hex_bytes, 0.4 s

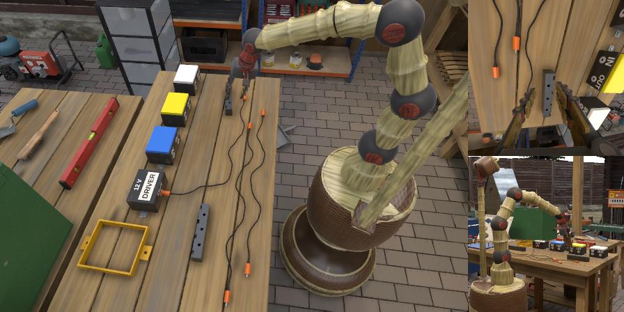R -14 788 923, -25 95 19, -97 -23 -10, 46. Base. Camera 1776, -2 80 60, 100 2 0

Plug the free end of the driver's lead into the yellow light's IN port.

59361B8E6A7E90C9DEA74800800800
